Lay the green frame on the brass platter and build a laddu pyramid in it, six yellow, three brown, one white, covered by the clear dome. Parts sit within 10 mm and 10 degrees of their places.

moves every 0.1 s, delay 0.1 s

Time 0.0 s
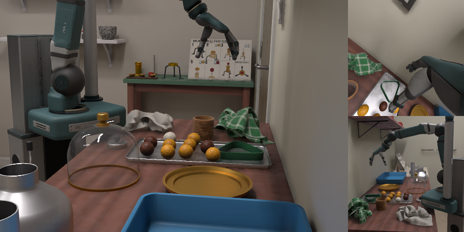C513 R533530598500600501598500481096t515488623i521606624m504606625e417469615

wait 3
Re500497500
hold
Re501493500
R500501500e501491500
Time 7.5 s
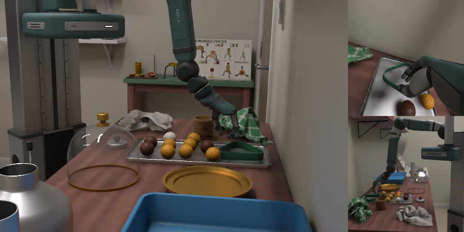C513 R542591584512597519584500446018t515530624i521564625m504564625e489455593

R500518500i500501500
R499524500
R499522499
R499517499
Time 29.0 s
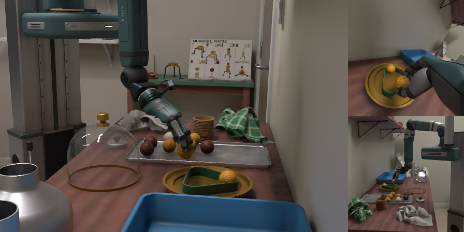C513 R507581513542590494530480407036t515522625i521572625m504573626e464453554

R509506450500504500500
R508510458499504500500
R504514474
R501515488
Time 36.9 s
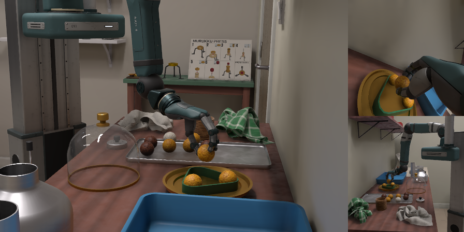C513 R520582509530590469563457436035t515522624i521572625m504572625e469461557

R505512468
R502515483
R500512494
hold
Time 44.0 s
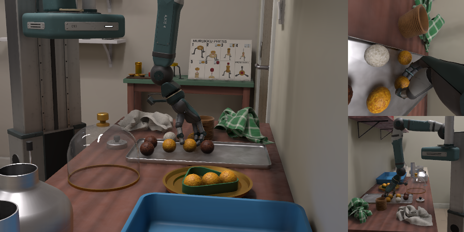C513 R513599585503585448584526547037t515520625i521572625m504572625e490456596

R500485498m500497499
R500477489500503500500i499494499
R501473473500507500500
R501475458499509500500
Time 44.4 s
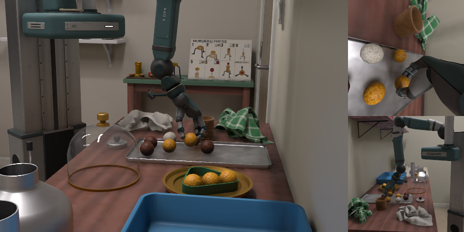C513 R513592582501585448586526545035t515522624i521572625m504572625e489451595

R502480447499510500500
R502485442498510501500
R502488441498510501500
R502490441498509501500
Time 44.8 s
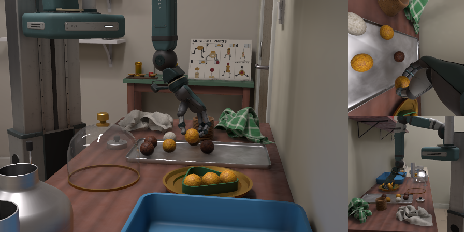C513 R514585561493584447591527532035t515522624i521572625m504572625e482444584

R501492440498508501500
R501495439498507501500
R501497440498507501500
R501499440498507501500
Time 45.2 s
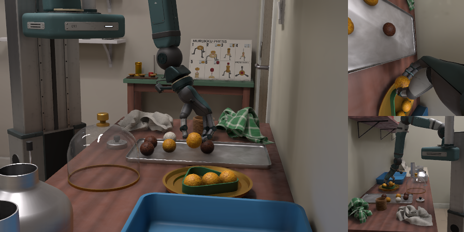C513 R514582540487583446593529522035t515522624i521572625m504572625e476443572

R501501440498506501500
R501505443499506501500
R501509449499506501500
R501512462499504500500
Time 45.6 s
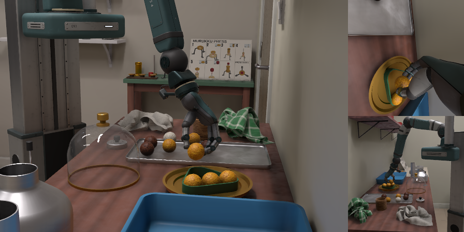C513 R515583514479582446594532512035t515522624i521572625m504572625e471449562

R500515479499502500500
R500513492
hold
hold
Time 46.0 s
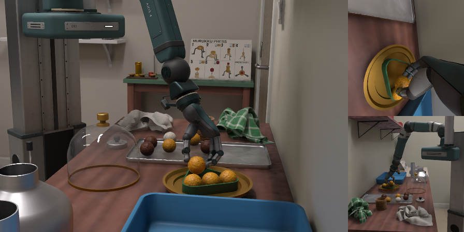C513 R515588506477581447594532509035t515522624i521572625m504572625e469457558

Rt499507499i500495499
hold
R500503500
R499509500
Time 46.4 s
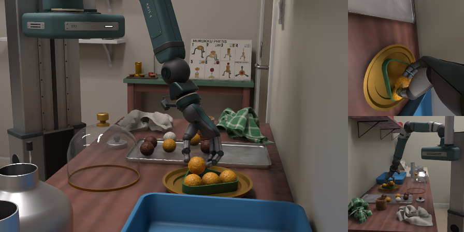C513 R515588506478581446594532509035t514522624i521571625m504572625e469458558

R499514501
R500515501
R500512501
R500509500
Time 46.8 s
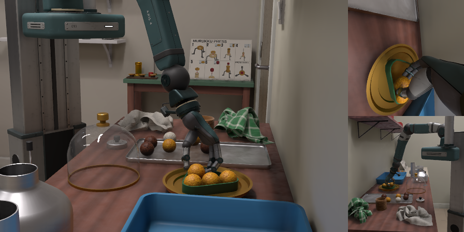C513 R515594506478581446594532509035t514522624i521571625m504572625e470462558

R500505500
hold
hold
hold
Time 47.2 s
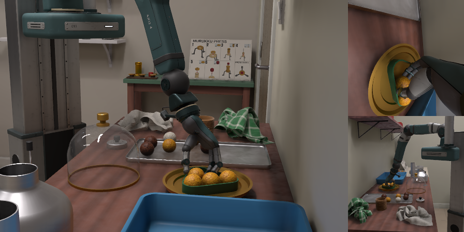C513 R515596506478581446594532509035t514522624i521571625m504572625e470464557

R500500500t500504500i500498500m500499500
R500501500t500499500i500499500m500499500
R500500500t500498500i500502500m500502500
R500497500t500496500i500504500m500505500
R500489500t501494500i500508500m500508500
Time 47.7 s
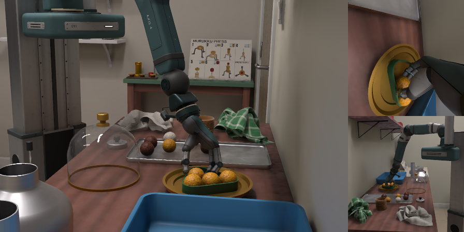C513 R515596506478581446594532509037t514520625i521572625m504572625e470464557

R500481503m500506500
R500475514500500499500t501497500i500504500m500503500
R500475528500499498500i500501500
R500479541501500495500
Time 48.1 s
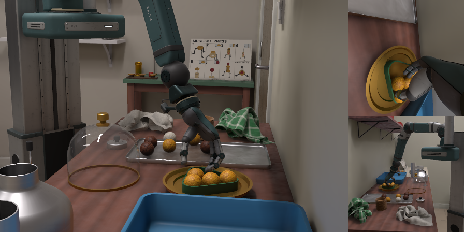C513 R515589508479582446595531509050t515514625i521579625m504580625e470458559

R499484549502502492500
R499488553503505489500
R500492553504506487500
R500494551505508486500
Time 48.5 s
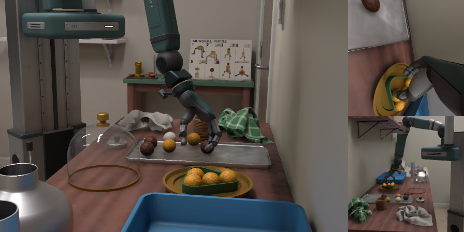C513 R515582527486584448598521507050t515514625i521579625m504580625e473446566

R500496548506508485500
R500497545507508485500
R499498543508507485500
R499498542508507485500
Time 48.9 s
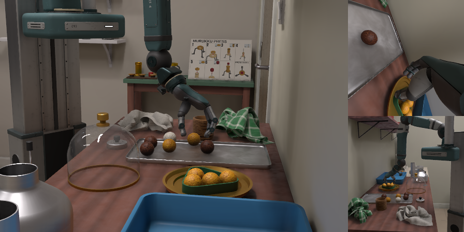C513 R515580547499590456600500497050t515514625i521579625m504580625e477444574

R499499542509506485500
R499500543510505485500
R499501543510504485500
R499502546511502485500
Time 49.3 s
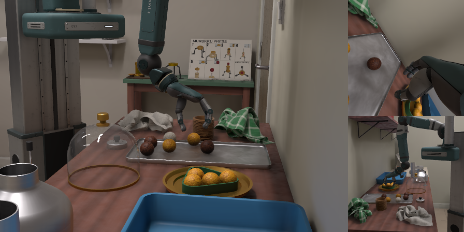C513 R515580565515593467597480487050t515514625i521579625m504580625e482447581

R499503549511501486500
R500505551511498488500
R500506552511496489500
R500509549509494492500
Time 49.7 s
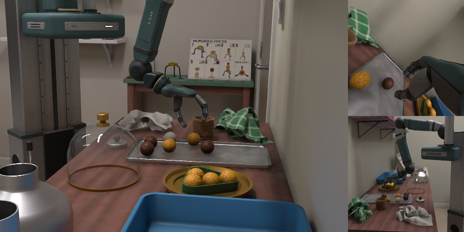C513 R516581584533593481591464481050t515514625i521579625m504580625e488455590

R500511542506493495500
R500513528503495498500
R500513514501497499500
R501508505
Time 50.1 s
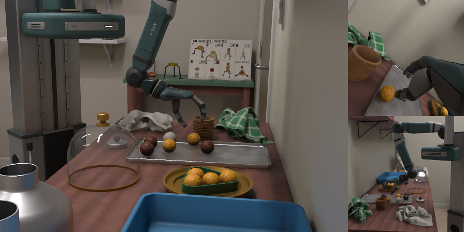C513 R516585601541591492589458484050t515514625i521579625m504580625e492464601

R500503502
hold
hold
R500509500
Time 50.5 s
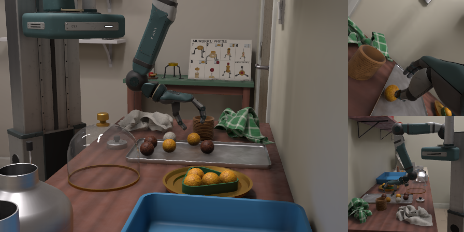C513 R516587603542591493589458485050t515514625i521579625m504580625e493466603

R501519500
R501524500500500500500
R500523500
R499518500
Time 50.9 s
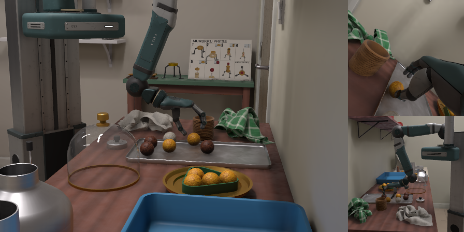C513 R516593603542591493589458485050t515514625i521579625m504580625e493473603

R499511500
R500504500
hold
R500500500
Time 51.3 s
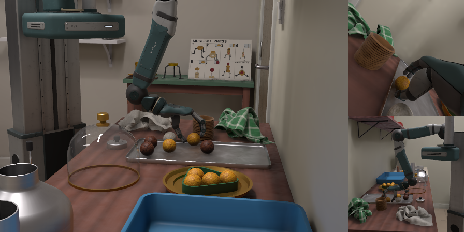C513 R516598603542591493589458485050t515514625i521579625m504580625e493478603

hold
Rt500505500i500495500m500495500
hold
Rt500505500i500495500m500495500
Rt500505500i500495500m500495500
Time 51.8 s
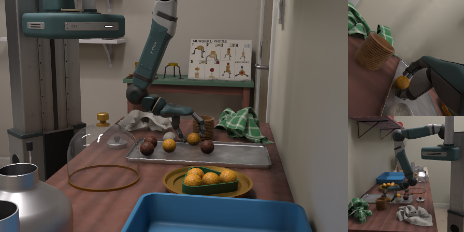C513 R516598603542591493589458485042t515518625i521575625m504575625e493478603

Ri500495500m500495500
Rt500500499i500499500m501500500
Rt500504499i500498499m500500499
Rt501509498i500496499m500499499
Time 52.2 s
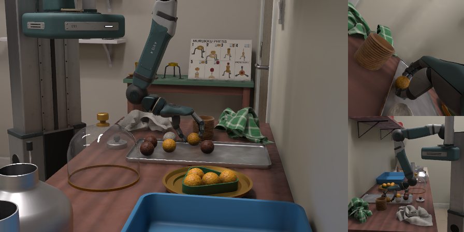C513 R516598603542591493589458485039t515519624i521573626m504573626e493478603

R500499500m500498499
R500491499t501508499m500497499
R500481496500501500500t500504500m500498500
R502475484500504500500
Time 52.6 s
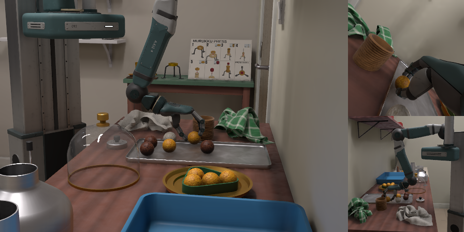C513 R516596602542591493589458485037t515521624i521572625m504573625e493477603

R503475470500508500500i499497500
R504479457500511500500t501506499m500498500
R504483450500512500500
R504487447500512500500i500496499
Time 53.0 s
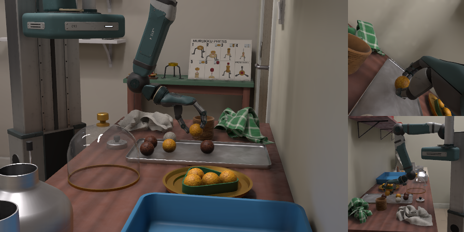C513 R517587589541591489587458475037t515520624i521572626m504573625e491466595

R504490446500512500500
R505492445499512499500
R504493445499511499500t500507499i500496499m500497499
R504494445499511500500t500508499i500495499
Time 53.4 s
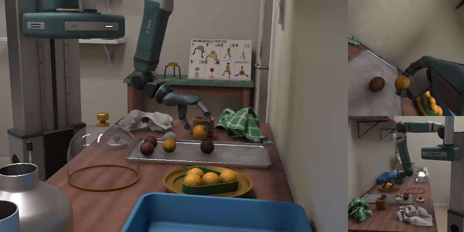C513 R520583567539590482581457461037t515520624i521572625m504573625e485460581

R504494444500511500500t500509499
R504496444500510500500
R504497444499510500500
R504498445499509500500
